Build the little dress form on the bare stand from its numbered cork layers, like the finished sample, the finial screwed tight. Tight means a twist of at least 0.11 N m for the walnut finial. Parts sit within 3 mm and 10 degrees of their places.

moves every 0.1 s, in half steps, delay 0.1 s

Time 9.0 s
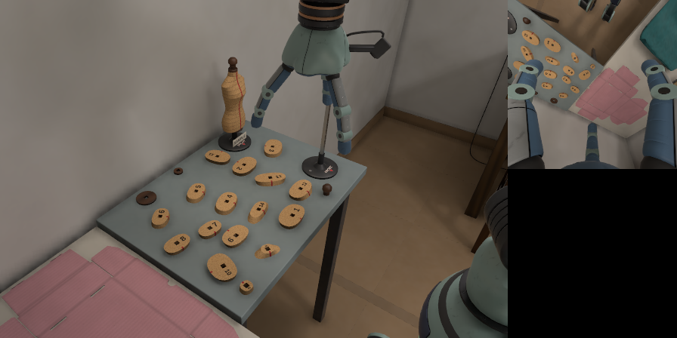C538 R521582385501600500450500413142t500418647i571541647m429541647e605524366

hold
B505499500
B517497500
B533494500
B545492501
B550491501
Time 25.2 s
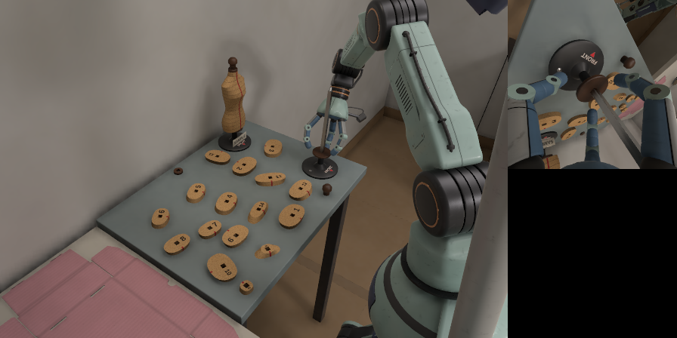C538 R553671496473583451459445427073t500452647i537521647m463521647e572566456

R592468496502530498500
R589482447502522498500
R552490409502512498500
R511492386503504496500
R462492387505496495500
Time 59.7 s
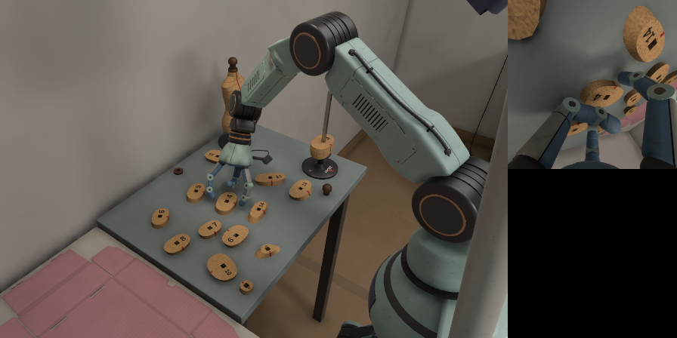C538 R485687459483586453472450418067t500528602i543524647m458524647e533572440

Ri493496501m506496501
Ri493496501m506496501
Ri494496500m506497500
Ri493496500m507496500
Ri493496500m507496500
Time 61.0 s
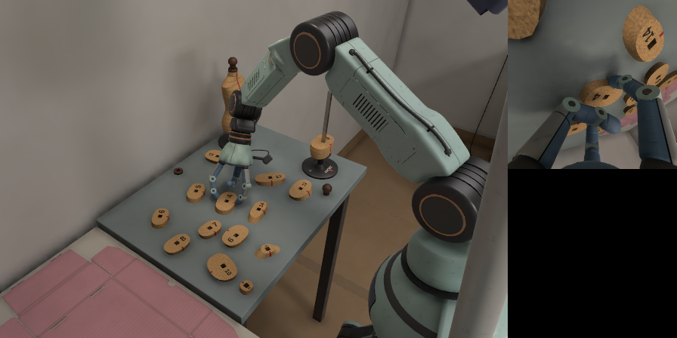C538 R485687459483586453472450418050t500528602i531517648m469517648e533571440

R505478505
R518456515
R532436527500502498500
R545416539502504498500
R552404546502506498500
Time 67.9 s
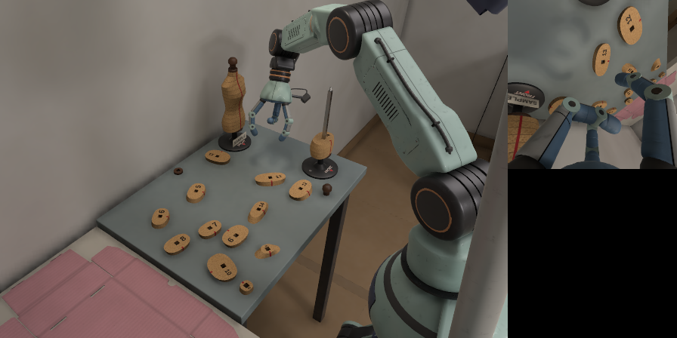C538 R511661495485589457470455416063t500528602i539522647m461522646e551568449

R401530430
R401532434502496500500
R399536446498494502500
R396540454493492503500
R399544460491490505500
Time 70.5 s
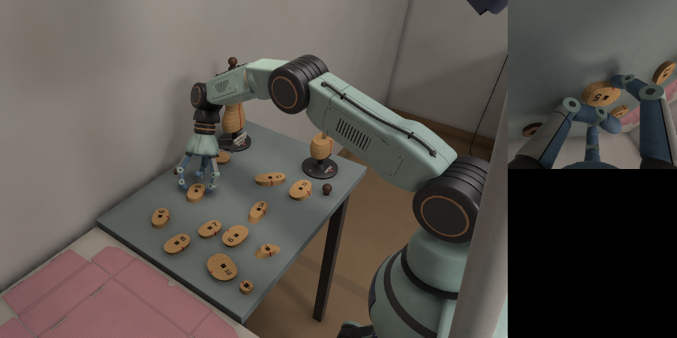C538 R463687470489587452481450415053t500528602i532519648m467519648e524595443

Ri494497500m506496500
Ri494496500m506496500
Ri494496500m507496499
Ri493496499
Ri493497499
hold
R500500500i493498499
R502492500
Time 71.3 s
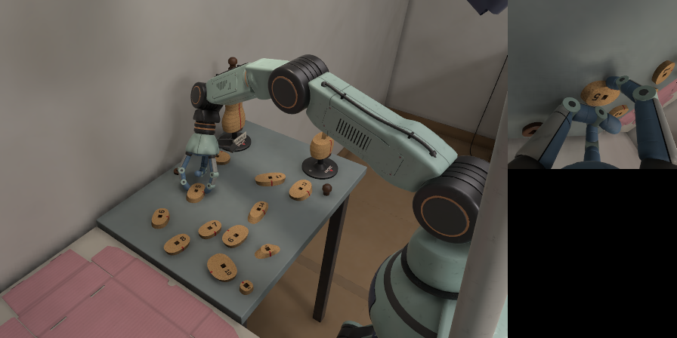C538 R463687470489587452481450415045t500528602i528515649m471515649e524595443

R506480501
R522458501504502499500
R540440502506504499500
R558420507506508499500
R573412515504510499500
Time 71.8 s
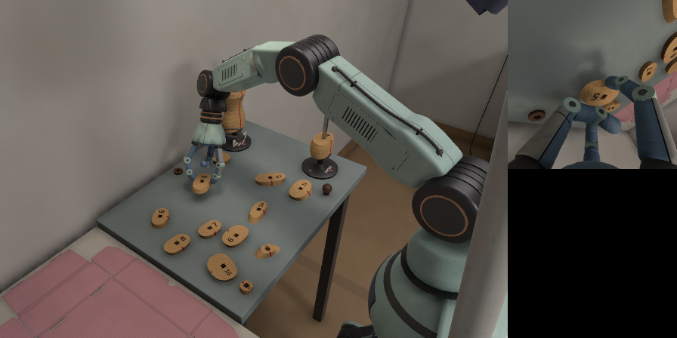C538 R469677470488588455479453414045t500528602i527514649m471514649e527583441

R584410523500510498500
R585416527498510498500
R587416529498512500500
R589418530498512500500
R591420530498510500500
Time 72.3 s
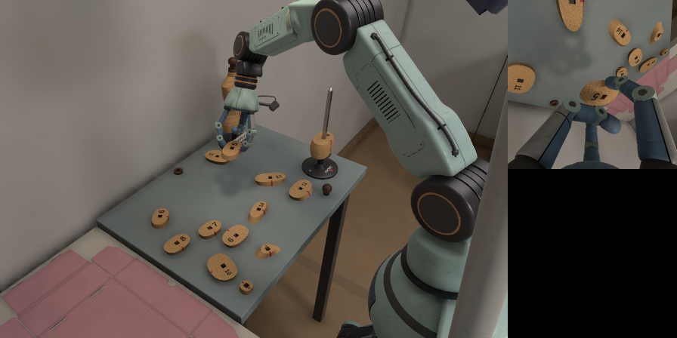C538 R491653477483589457469454417044t500528602i527514649m471514649e542560438

R589420530498510500500
R589422530498512498500
R591424530498512498500
R595424530496512499500
R597426529496512499500
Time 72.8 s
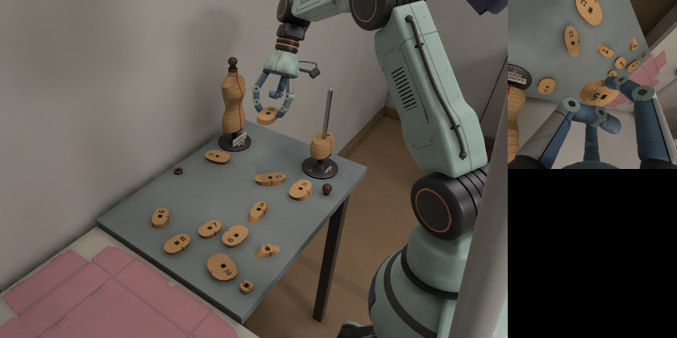C538 R516631485478588459460453421045t500528602i527514649m471514649e557548434

R599430529498514500500
R597438527498514502500
R597450527496512501500
R593468524496510499500
R570488519498508500500
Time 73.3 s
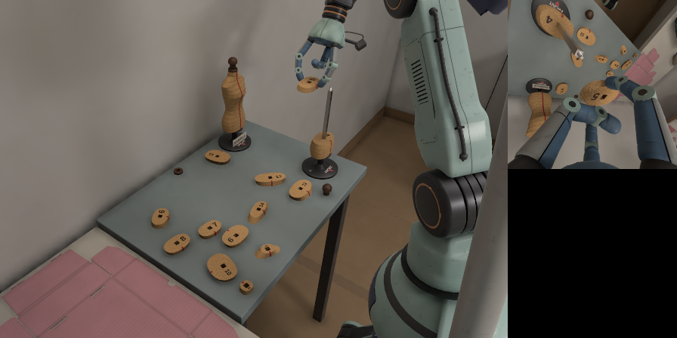C538 R542615493471587460451450428045t500528602i527514649m471514649e570543433

R543500511500506500500
R520502503
hold
hold
hold
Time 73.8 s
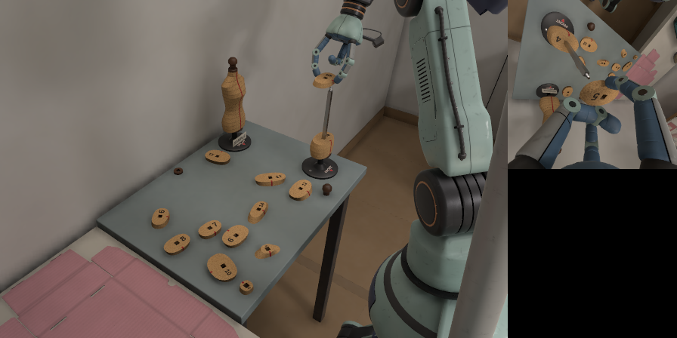C538 R551614495470587461448450430045t500528602i527514649m471514649e575543434

R511506508498498498500
R522512513
R524518514498498500500
R519522511
R509526505500498500500
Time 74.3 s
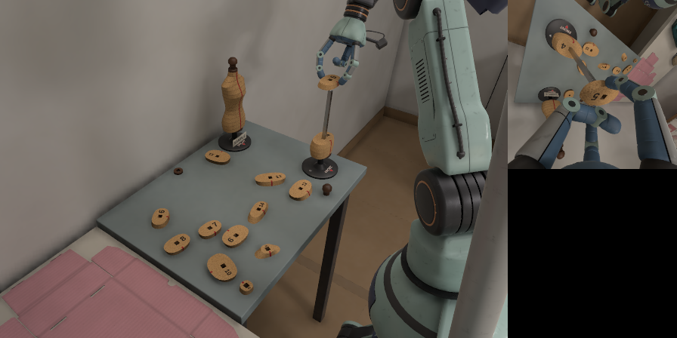C538 R555617497471586459449450430045t500528602i527514649m471514649e576545437

R502526500
R498526500
R500530500
R500546500
R500564500
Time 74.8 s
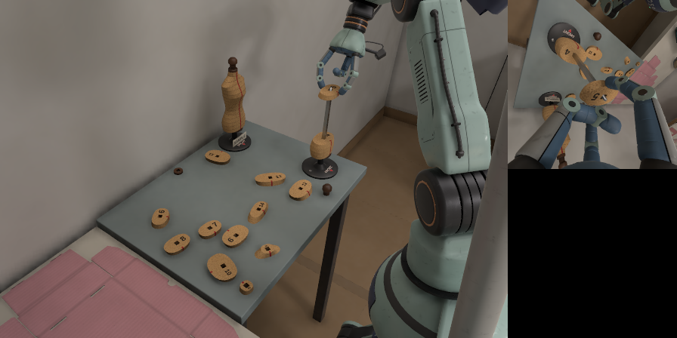C538 R556625498471587459449450430045t500528602i527514649m471514649e576547439

R500572500
R500576500
R500578500
R500578500
R500574500
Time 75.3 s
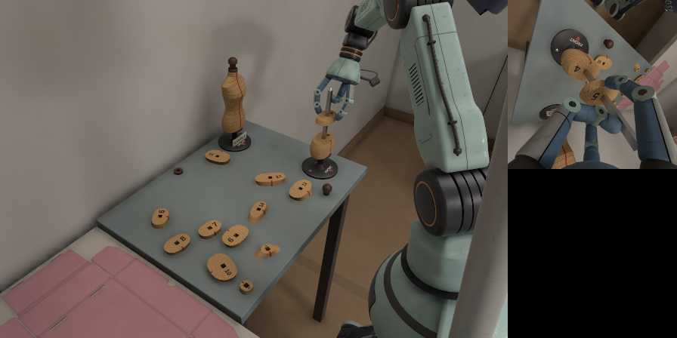C538 R556646498471586458450450430044t500528602i527514649m471514649e575552445

R500566500
R500550500
R500530500
R500512500
hold
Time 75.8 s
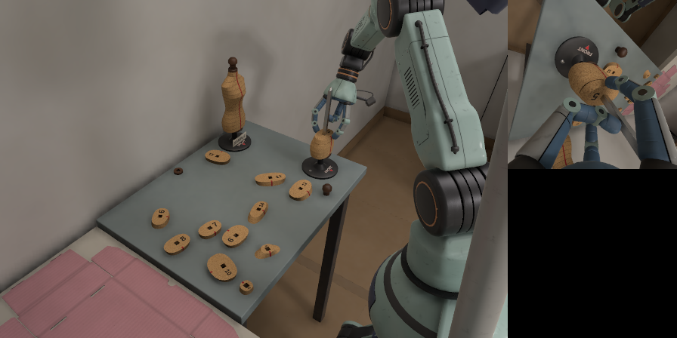C538 R556659498471586459449450430044t500528602i527514649m471514649e574557450

R502500500
hold
R500500500
hold
Ri506504500m493504500
hold
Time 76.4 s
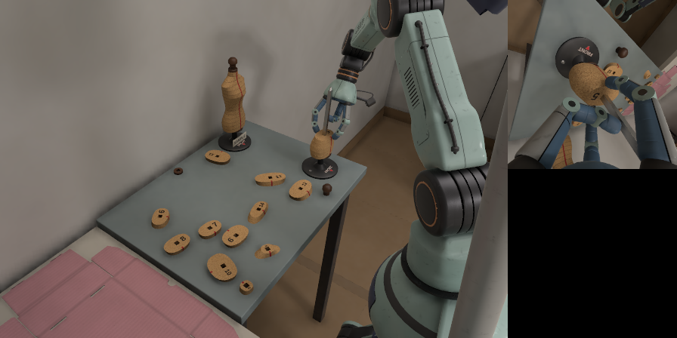C538 R556659498471587459449450430045t500528602i527514649m471514649e574557450

Ri506504500
Ri505503499m495504499
Ri504503498m498503498
hold
Ri501502499m501501499
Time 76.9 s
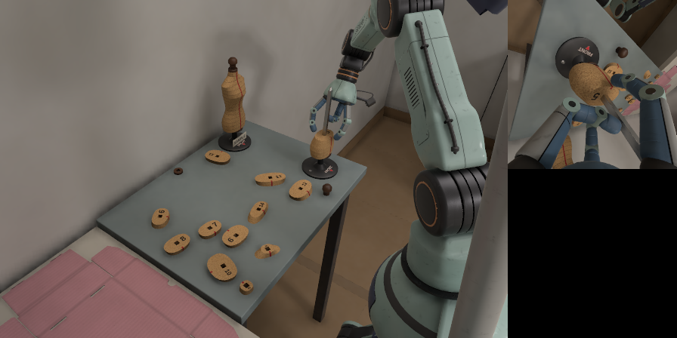C538 R556659498471587459449450430057t500528602i535519648m464520647e574557450

hold
hold
hold
R502492514
R501482531500498502500
R489472557502500502500
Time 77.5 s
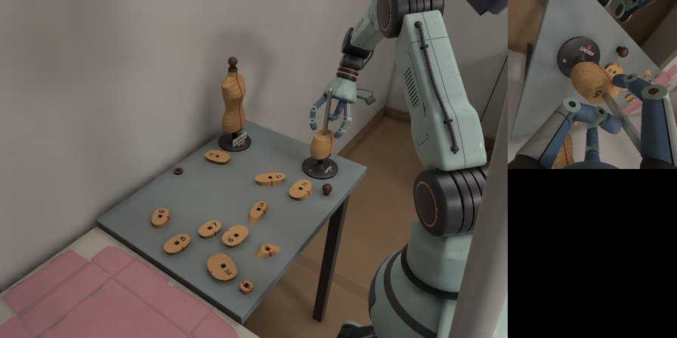C538 R556658500471587459450450430057t500528602i536521647m464520647e575558451

R469468574502504500500
R433478571505512497500
R399492553507522495500i500500499
R382502521507534495500
R376510491507542495500
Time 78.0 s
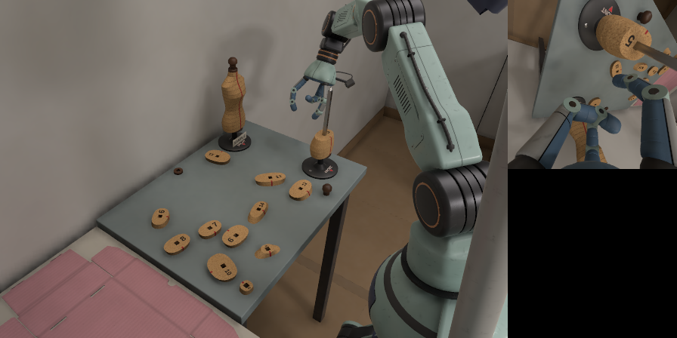C538 R539653516469589465441454434057t500528602i535520647m464520647e570567456

R380514464507550495500
R385516444505556495500
R394516427505560497500
R401516418503562496500
R408514413501564496500
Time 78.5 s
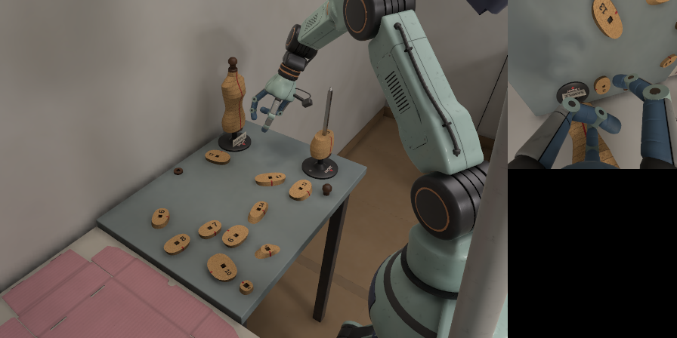C538 R508657503462592487413460470057t500528602i536520646m464520647e557556443

R410516412501566496500
R416516412501566496500
R420516415500566498500
R430514427500558500500
R441514438498550500500
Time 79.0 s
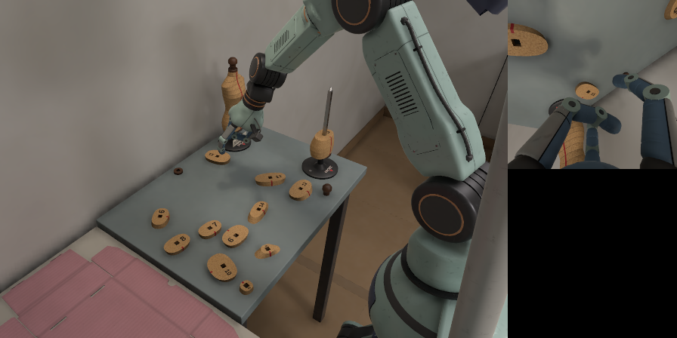C538 R485662480465593511411463526057t500528602i536521646m464520647e548545424

R451512450498542500500
R456510455500538502500
R460510458500536502500
R464510460500532502500
R465512462500530502500
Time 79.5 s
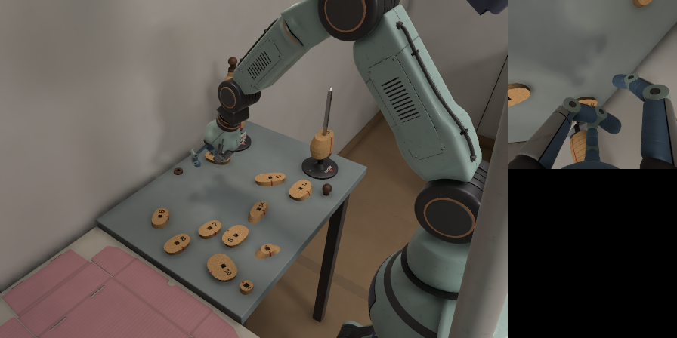C538 R473665467471593522426463556057t500528602i536521646m464520647e540545415

R467512465500530502500
R463512462502532502500
R462512458504534503500
R457514453504538503500
R450518446505544505500
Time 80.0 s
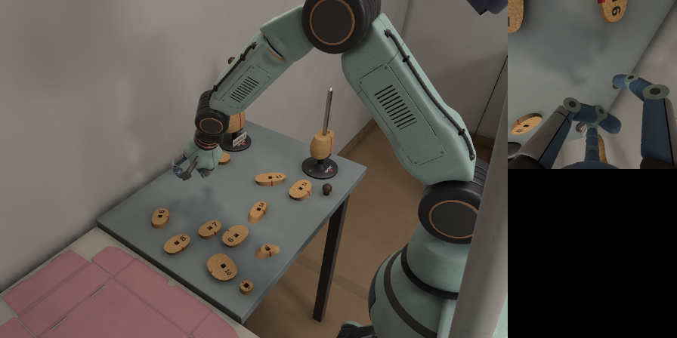C538 R463668457478592532446461575057t500528602i536521646m464520647e533548409

R437524434507552505500
R429530422509560505500
R425536420512562504500
R430538427510558501500
R450532444508542501500
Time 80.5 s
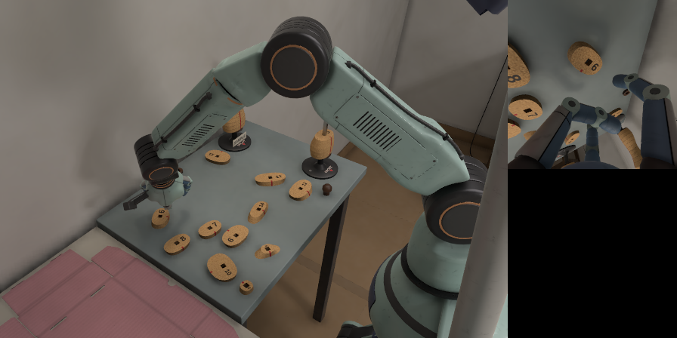C538 R446676438496588547491453588057t500528602i536520646m464520647e516561398

R469520463506526501500
R486508484502512502500
hold
R502502502500500500500
hold
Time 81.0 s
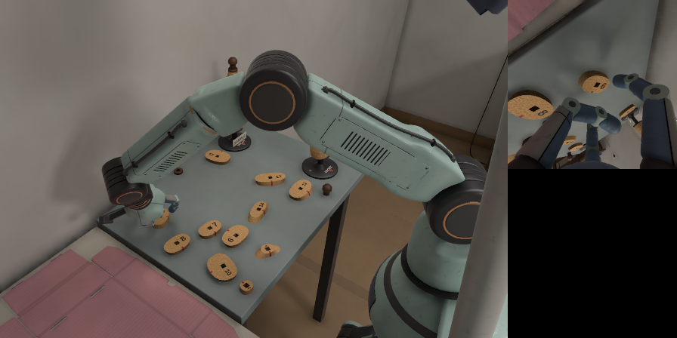C538 R440680431503587550506450586057t500528602i536521646m464520647e507573393

R500500500
R500502500
R500516502
R499530504500502500500
R500534502
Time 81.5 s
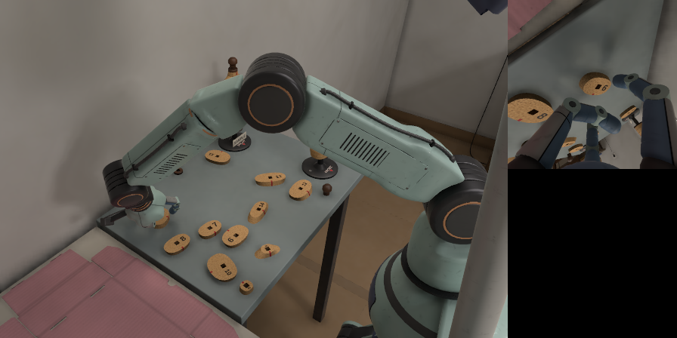C538 R440682432504587550506450586057t500528602i536521646m464520647e507574393

R500530500
R500518500
hold
hold
hold
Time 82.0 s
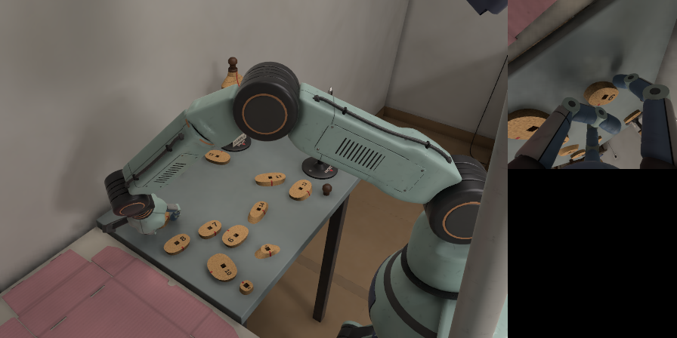C538 R440687432504587550507450586057t500528602i536521646m464520647e505578393

Ri494497501m507496500
Ri496498502m504498502
Rm504498501
Ri496498501m504498501
Ri495497500m505497500
Ri494497500m505497500
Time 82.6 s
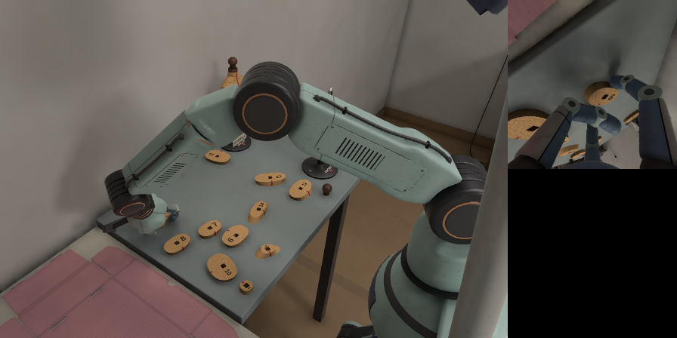C538 R440687432504587550507450586051t500528602i531518648m469518648e505578393

Ri494497500m506497500
Ri494497500m506497500
Ri494496500m506497500
Rm507497499
Ri494496499m507497499
hold
Ri493497499
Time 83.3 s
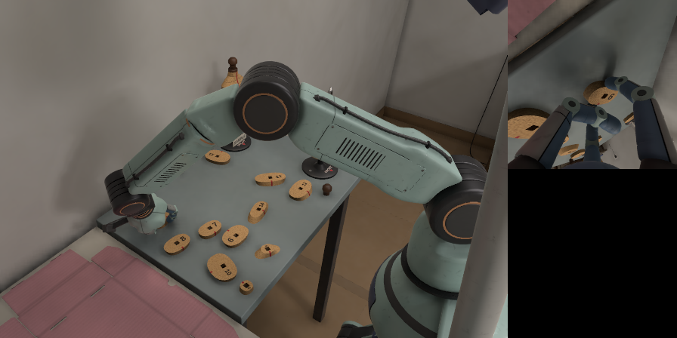C538 R440687432504586550507450586042t500528602i526514649m474514649e505578393

R502492500
R508478503498502500500
R526454512500506500500
R545432523500508500500
R566418532500510500500
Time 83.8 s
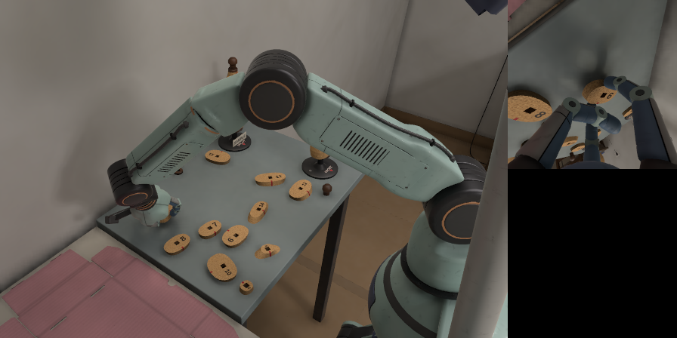C538 R444680433505586550509450586041t500528602i526513650m474513649e507573394

R581412541500514500500
R590416544500514498500
R596422545500516498500
R600426547500516498500
R600428547502516498500
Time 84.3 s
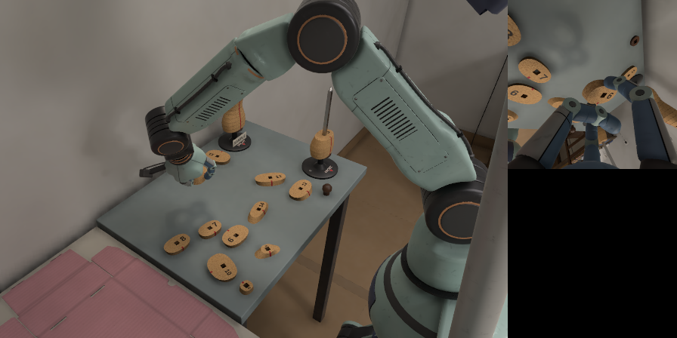C538 R467657445511587549520450584041t500528602i526513650m474513649e525551398

R600430547502516498500
R600432549500516498500
R600432549500514498500
R602432548501514496500
R602432548501516496500
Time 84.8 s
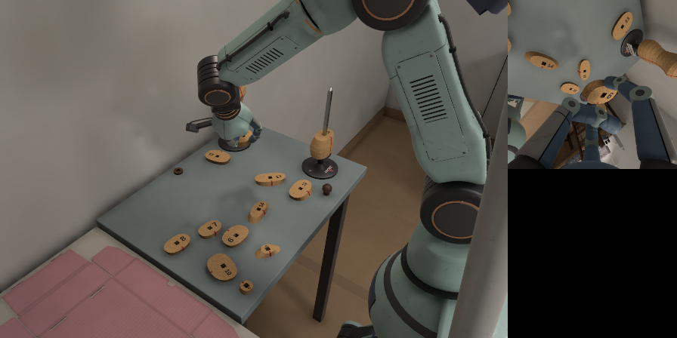C538 R495638458517586548531449580041t500528602i526513650m474513649e547535399

R602432550502516498500
R602434550502516498500
R602436550500516498500
R605438552500516498500
R605444552500516498500
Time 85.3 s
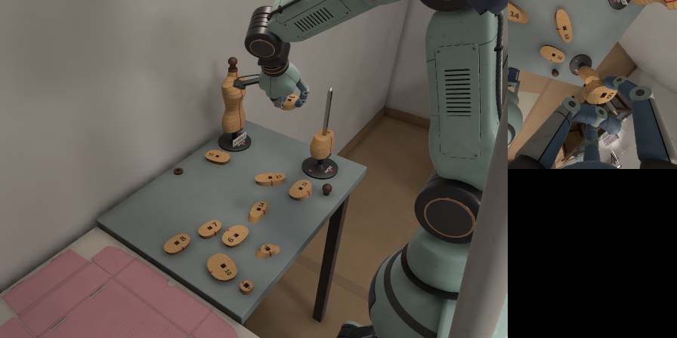C538 R523620472524586545542449575041t500528602i526513650m474513649e566527394

R605456552500516498500
R598470549498514500500
R575482540498510500500
R547492525500508500500
R521498511
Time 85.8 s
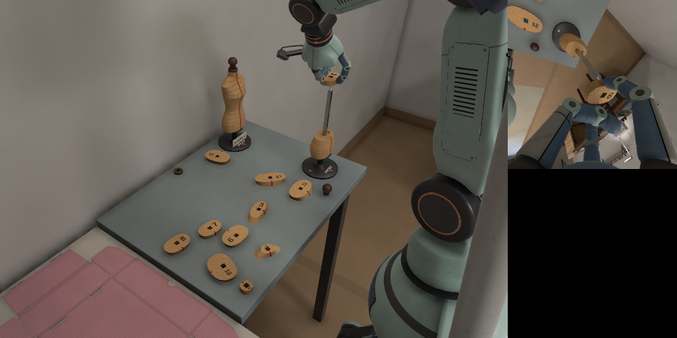C538 R548612484529587540551451570041t500528602i526513650m474513649e574525390

R507500505
R502500502500500498500
R500500500
R498502502
R497514510
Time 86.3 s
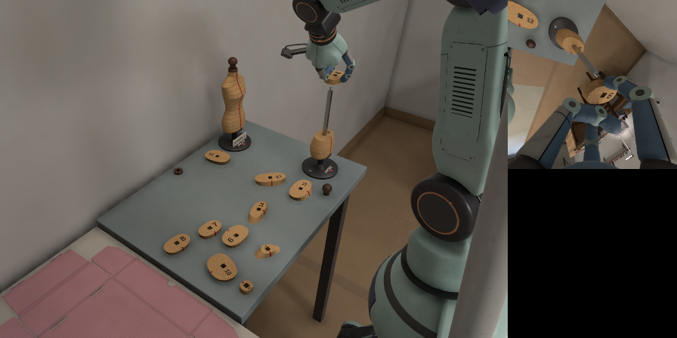C538 R549611485530587540552450569041t500528602i526513650m474513649e574525390

R496526516
R496530516
R499530510
R499528504
R500530500500500500500
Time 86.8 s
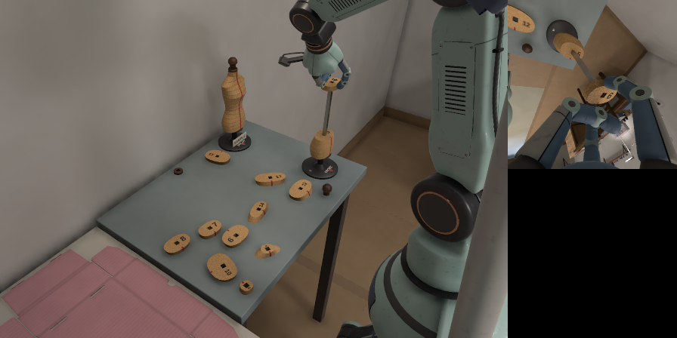C538 R549618488530587540552450569041t500528602i526513650m474513649e571527395

R500534500
R500542500
R500558500
R500576500
R500584500
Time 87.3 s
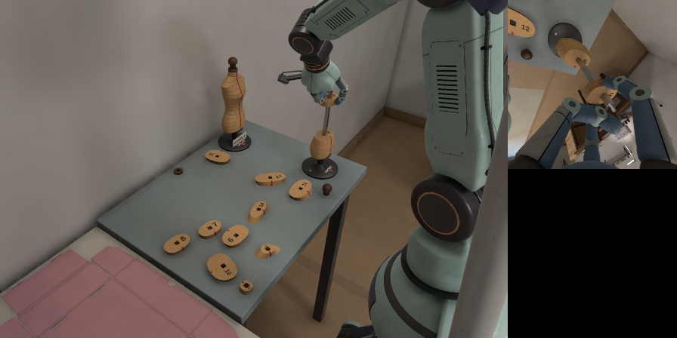C538 R549631488530587540552450569041t500528602i526512650m474513649e568528400

R500584500
R500580500
R500574500
R500556500
R500534500
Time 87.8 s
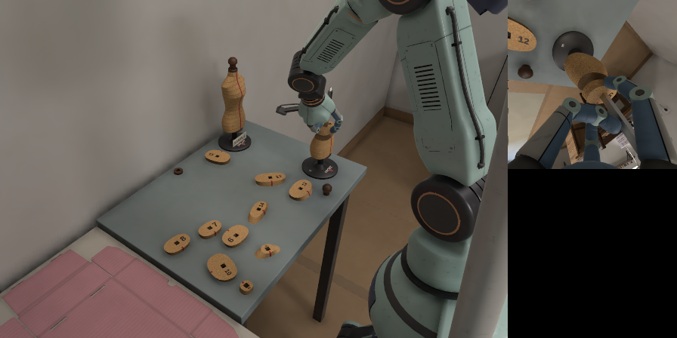C538 R549653488530587540552450570041t500528602i526512650m474512649e560534411

R500514498
hold
R500502500
hold
Ri507504500m494504500
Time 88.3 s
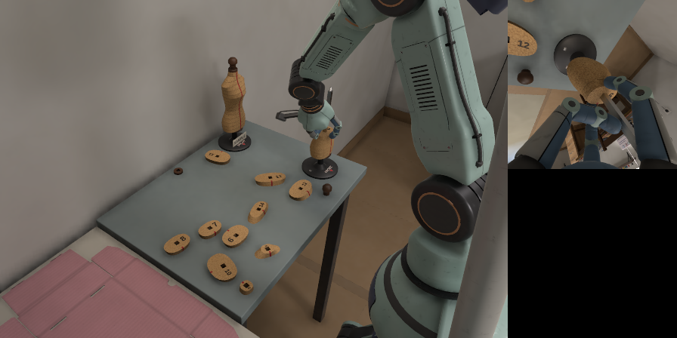C538 R549656488530587540552450569041t500528602i526513650m474512649e558535413

hold
Ri507503500
Ri505503499m495503499
Ri503503498m497503498
Ri503504498m497503498
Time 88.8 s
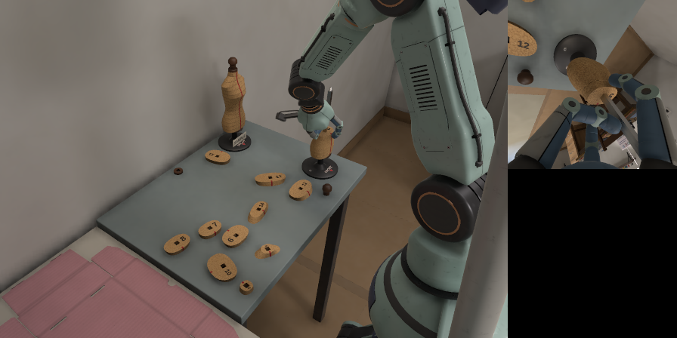C538 R549656488530587540552450570052t500528602i533517649m468517649e558535413

Rm497503498
Ri501502499
Ri501501499
Rm499501500
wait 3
R490494486
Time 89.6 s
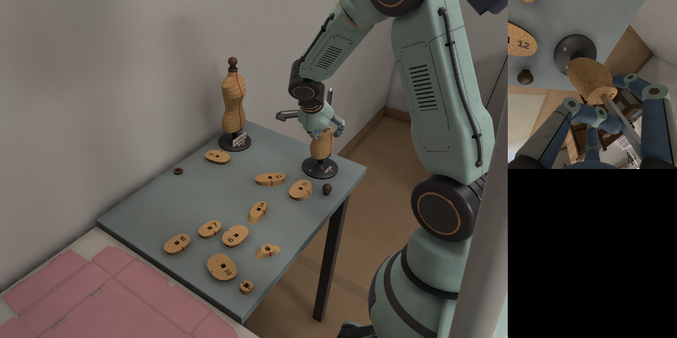C538 R549656488530587540552450570057t500528602i536520647m464520647e558535413

R474492470500502500500
R449496448502504500500
R426502430500506498500
R407514421500506500500
R401528420500506500500
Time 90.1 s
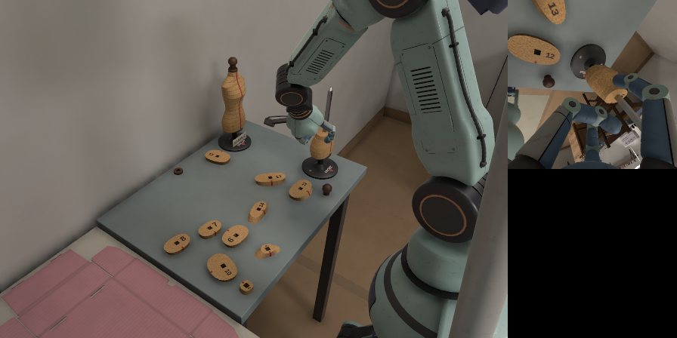C538 R539655477532586540553449568058t500528602i536520647m464520647e555535409

R397534420498506500500
R397534422498506502500
R398534424498506502500
R397534422498506502500
R397534422498506502500
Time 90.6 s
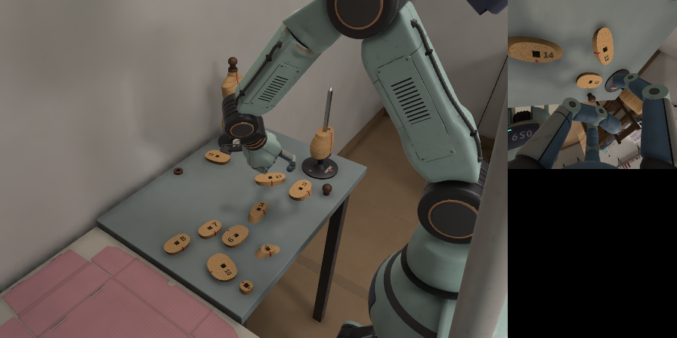C538 R511663455534586538557449565057t500528602i536520647m464520647e539542406

R399534422498506502500
R397536422500504502500
R396536424500504502500
R404536429498506502500
R415538435498506502500
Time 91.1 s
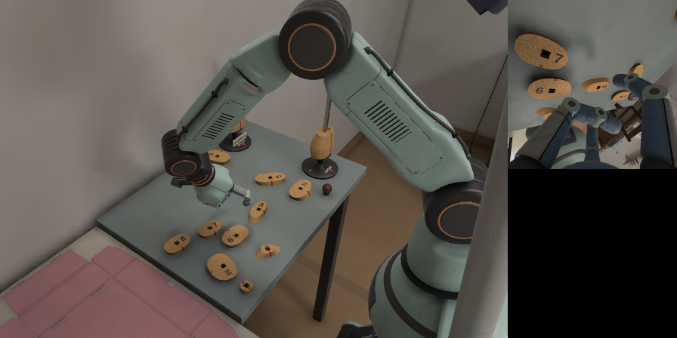C538 R483673434536586537560449562057t500528602i536520647m464520647e520556398

R438532452
R462522472500502502500
R483512489
hold
R500500500
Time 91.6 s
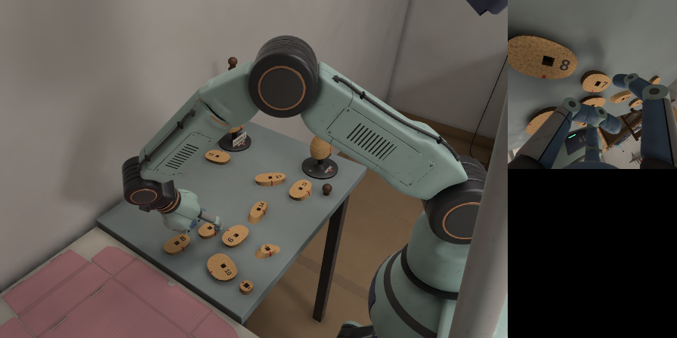C538 R469680422537586535562449560058t500528602i536520647m464520647e511567394

hold
R500502500
R499516504
R499528506498502500500
R499534504
